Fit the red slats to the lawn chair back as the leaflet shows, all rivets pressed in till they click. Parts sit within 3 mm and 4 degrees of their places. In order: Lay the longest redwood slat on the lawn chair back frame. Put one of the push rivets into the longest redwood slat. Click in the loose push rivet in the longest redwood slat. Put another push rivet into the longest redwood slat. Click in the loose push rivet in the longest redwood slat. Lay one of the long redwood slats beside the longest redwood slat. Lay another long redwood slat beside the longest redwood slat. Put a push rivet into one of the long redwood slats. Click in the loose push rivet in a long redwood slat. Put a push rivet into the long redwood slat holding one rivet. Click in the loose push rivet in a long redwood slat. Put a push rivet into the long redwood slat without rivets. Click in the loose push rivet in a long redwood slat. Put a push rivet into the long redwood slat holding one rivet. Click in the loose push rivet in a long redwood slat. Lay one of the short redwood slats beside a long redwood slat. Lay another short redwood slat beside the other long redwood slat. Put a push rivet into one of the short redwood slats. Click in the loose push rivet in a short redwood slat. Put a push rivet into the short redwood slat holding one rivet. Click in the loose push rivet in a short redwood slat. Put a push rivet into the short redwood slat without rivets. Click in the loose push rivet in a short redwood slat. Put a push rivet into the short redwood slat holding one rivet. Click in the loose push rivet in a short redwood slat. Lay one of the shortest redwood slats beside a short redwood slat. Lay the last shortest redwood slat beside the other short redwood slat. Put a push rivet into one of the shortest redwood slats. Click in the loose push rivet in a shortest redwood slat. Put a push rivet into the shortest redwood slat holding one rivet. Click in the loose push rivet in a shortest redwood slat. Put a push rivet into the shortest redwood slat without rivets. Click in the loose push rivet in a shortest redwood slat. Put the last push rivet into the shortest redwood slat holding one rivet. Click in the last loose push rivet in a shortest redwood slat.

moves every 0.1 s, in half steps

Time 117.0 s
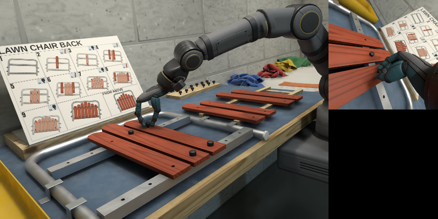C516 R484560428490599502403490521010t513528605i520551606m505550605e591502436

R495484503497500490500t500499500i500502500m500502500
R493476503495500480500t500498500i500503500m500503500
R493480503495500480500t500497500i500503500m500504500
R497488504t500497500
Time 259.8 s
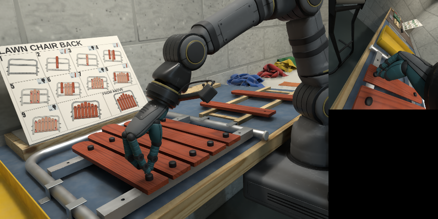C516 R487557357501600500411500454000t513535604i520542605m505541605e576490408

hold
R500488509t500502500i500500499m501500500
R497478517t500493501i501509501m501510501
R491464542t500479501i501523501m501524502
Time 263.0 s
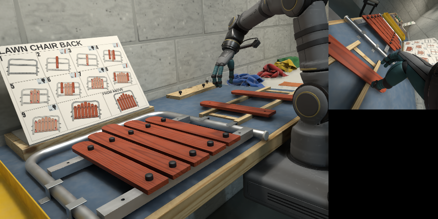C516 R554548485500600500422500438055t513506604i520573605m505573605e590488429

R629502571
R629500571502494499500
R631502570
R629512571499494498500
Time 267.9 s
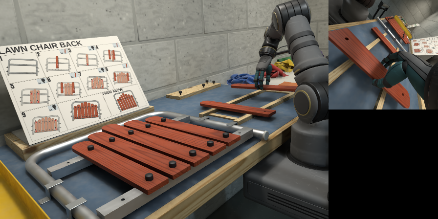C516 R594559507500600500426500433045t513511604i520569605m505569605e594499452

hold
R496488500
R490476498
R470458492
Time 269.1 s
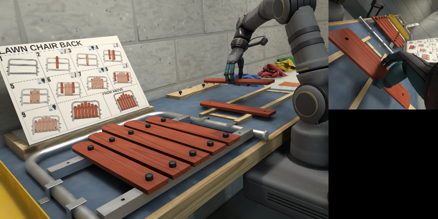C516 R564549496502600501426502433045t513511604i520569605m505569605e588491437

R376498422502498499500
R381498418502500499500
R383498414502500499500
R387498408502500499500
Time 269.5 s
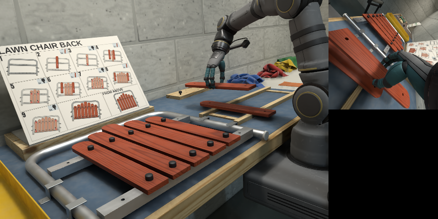C516 R541549481503600502426504433045t513511604i520569605m505569605e587489430

R390498404502500499500
R394498400502500499500
R399498396502500499500
R402498394502500499500
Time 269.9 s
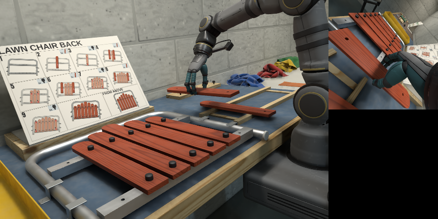C516 R524548466505600504426506433045t513511604i520569605m505569605e587487424

R405500390
R407500389502500499500
R410498386t501514498
R413498384502500499500
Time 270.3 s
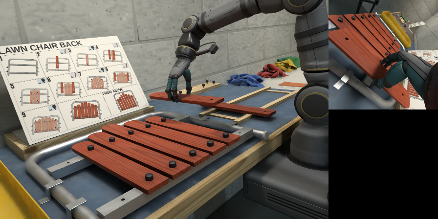C516 R510549450506600505426507433045t513511604i520569605m505569605e586487421

R415498383
R419498382502498499500
R420500381
R422498380502498499500
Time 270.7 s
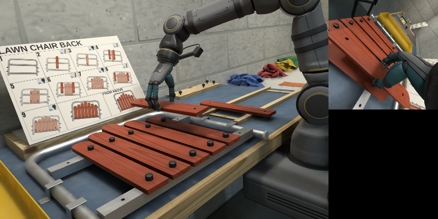C516 R495548428507600506427509432045t513511604i520569605m505569605e582488420

R421500378
R421498378502500499500
R423498377
R425498376502500499500
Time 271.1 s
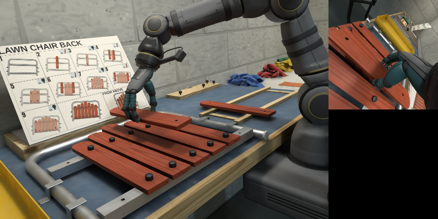C516 R482548408508599507427511432045t513511604i520569605m505569605e573491420

R425498376
R425500376502500499500e419542466
R426502378e415550457
R427510380502500499500
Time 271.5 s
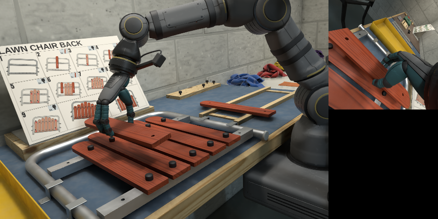C516 R470548388509599508427512432045t513511604i520569605m505569605e560497415

R428522383
R437542401
R449558422500500500500
R467558454
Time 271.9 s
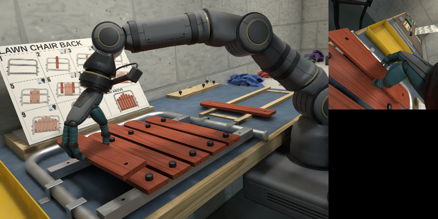C516 R459554370510599509427513432045t513511604i520569605m505569605e547508407

R482548477
R492528493
hold
hold
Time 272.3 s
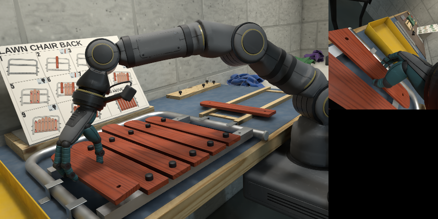C516 R457560367510599509427513432045t513511604i520569605m505569605e544512405

hold
hold
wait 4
R504498503
hold
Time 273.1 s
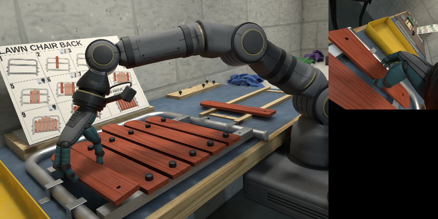C516 R457560367510599509427513432045t513511604i520569605m505569605e544512405

hold
R502498504
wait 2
R502502504503498501500
R502506504505498502500
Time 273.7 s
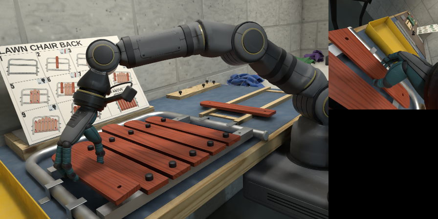C516 R457561367510599510428514432045t513511604i520569605m505569605e545512405

R502510504
R501510502
R501506502
hold
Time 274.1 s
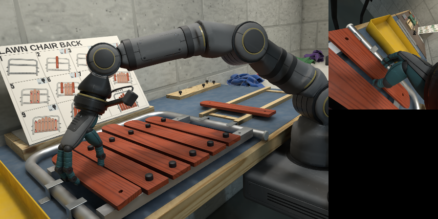C516 R457562367509599511428514432045t513511604i520569605m505569605e545512405

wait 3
Rt501507499i500497500m500496499
R501496502t500499500i500499500m500499500
Ri500501500m500501500
R501492502t500499500i500502500m500502500
R501484502t500499500i500503500m500503500
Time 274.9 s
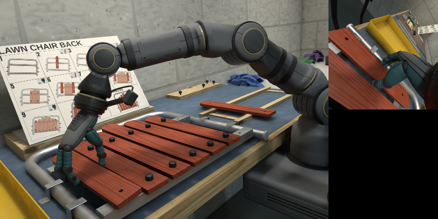C516 R457562367509599511428514432049t513509604i521570605m505570605e545512405

R503470501499500503500t500498500i500503500m500503500
R504446503487500511500t500497500
R504426505477500518500
R503436507477500518500
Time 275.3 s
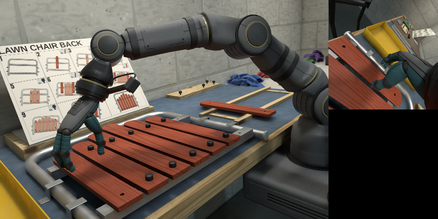C516 R457553367503600504427505432054t513506604i521573605m505573605e547508407

R503460505
hold
hold
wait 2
B500494500
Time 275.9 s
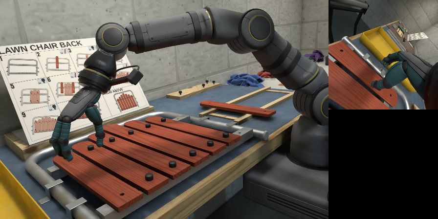C516 R457550368500600500427500431054t513506604i521573605m505573605e550505409

B500485500
B500472500
B500461500
B501451501
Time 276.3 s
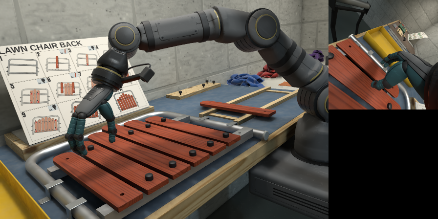C516 R464550374500600501427500431054t513506604i521573605m505573605e557505416

B501443501
B501436501
B500431500
B500428500
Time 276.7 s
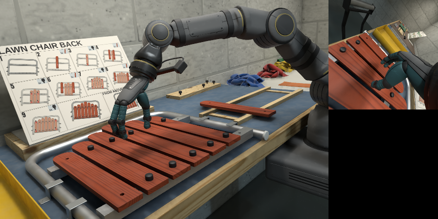C516 R480550388500600500427500431054t513506604i521573605m505573605e575505433

B500427500
B501428501
B501432501
B501438501
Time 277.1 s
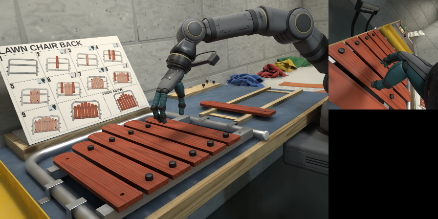C516 R503550410500600500428500431054t513506604i521573605m505573605e595505452

B500446500
B500455500
B500465500
B501476500
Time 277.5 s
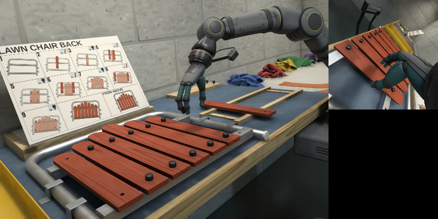C516 R517550423500600500428500431054t513506604i521573605m505573605e609506465

B500488500
hold
R499500498
hold
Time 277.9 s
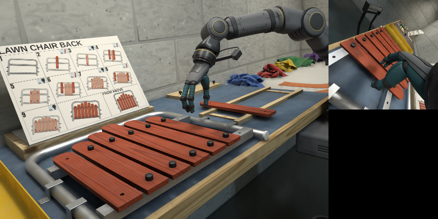C516 R519550425500600500428500431054t513506604i521573605m505573605e612505467

hold
R505494511
R511492523
R522488550
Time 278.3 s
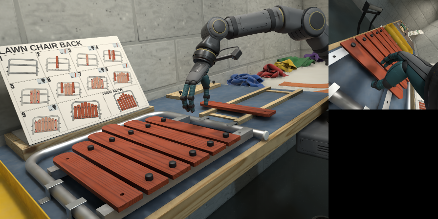C516 R520550425500600501428500431054t513506604i521573605m505573605e612505467

R533488573
R543490599500502500500
R554494616
R561496626
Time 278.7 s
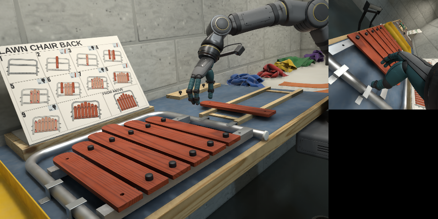C516 R526549439500600500427500431054t513506604i521573605m505573605e620498474

R568498627499502498500
R575498624
R583502618499502498500
R595512605
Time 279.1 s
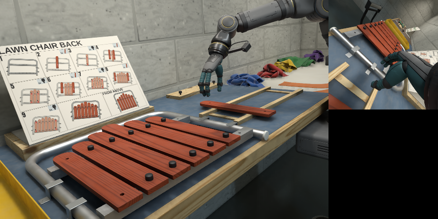C516 R537549459500600500426500432054t513506604i521573605m505573605e632492479

R601526591500502500500
R594544570
R578556551
R552556530
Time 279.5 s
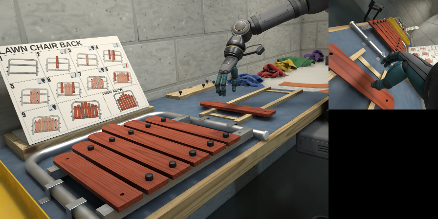C516 R552554472499600500426499433054t513506604i521573605m505573605e644488477

R530546517
R512528507
hold
hold
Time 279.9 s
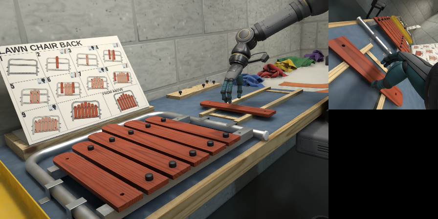C516 R556560474499600500426499433054t513506604i521573605m505573605e645487476

hold
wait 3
R500508500
R501520497499500498500
R501530497
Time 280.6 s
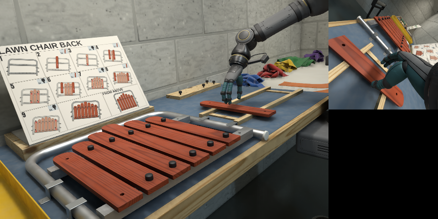C516 R556562473500600500426500433054t513506604i521573605m505573605e645488477

R502534499
R500528500
R501522502
hold
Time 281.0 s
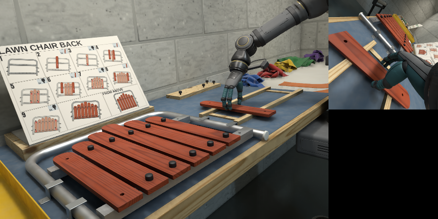C516 R556567473501600499426500433054t513506604i521573605m505573605e643488478

hold
hold
hold
Rt500507500i499494500m500494500
Rt500512500i499488500m500489500
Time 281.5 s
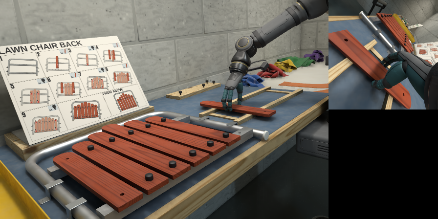C516 R556567473500600500426500433049t513509604i520570605m505570605e643488478

Rt500504500i500498500m500499500
Rt500507500i500498500m500499499
Rt501513499i500497500m500497499
Rt501514499i499494500m500494499
R500494500t501514498i499492499m500493499
R500484500m500492498
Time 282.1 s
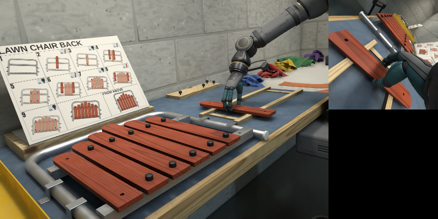C516 R556567473500600500426500433046t513511605i520569606m506569605e643488478

R501468502
R501452502
R501452502
R501466502
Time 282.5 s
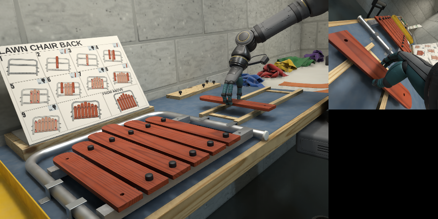C516 R556561473500600500426500433045t513511605i520568605m506568605e645488477

hold
hold
hold
hold
R498490501t500515498m499494499
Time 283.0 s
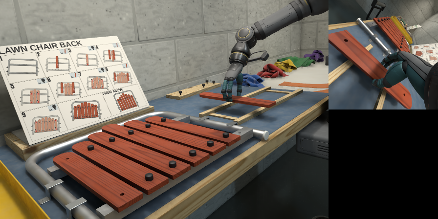C516 R556559473500600500426500433045t513511605i520568605m506568605e645487476

R493476499
R475458490
R455448480499500503500
R429448459495500504500
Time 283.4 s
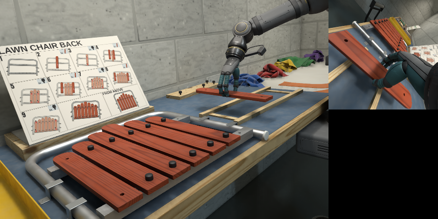C516 R551553471500600500426500433045t513511605i520568605m505569605e644488477

R413456440495500507500
R409470417493500508500
R413484402494500510500
R422494389494500510500
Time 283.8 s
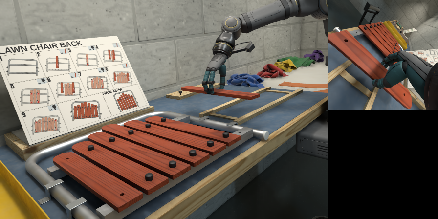C516 R537548458497600496426495433045t512511605i520568605m505569605e635491479

R432500382494498510500
R441510377494498510500
R449524380494498510500
R459542396493500508500
